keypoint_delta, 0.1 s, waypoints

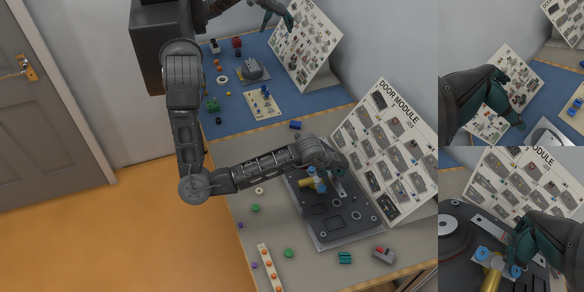R 299 1007 685, 1 100 0, 97 -1 25, 10, tips 18 29 107, 18 63 108, 6 45 63, -10 42 56. L 172 843 1312, 0 100 0, -100 0 9, 96, tips 15 12 123, 21 -106 124, 4 -106 125, -13 -107 122. Base. Camera 1097, -6 77 64, 100 8 0

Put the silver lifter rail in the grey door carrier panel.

R530510505507500504488500497t501511495i502488494m500500500r500500500 L500500500500500498500500501 B500500500
